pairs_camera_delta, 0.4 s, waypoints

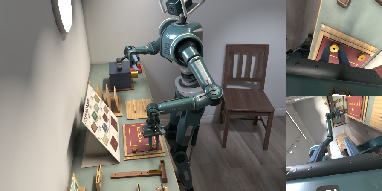R -44 -198 1781, 29 56 -77, 2 81 59, 60. L 55 259 1412, 4 89 46, -96 16 -23, 24. Base. Camera 909, -5 -89 -45

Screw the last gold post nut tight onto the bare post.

L: position x=+0 y=+5 z=+2 rotation rx=+0.2 ry=+5.3 rz=+2.7 grip=-24
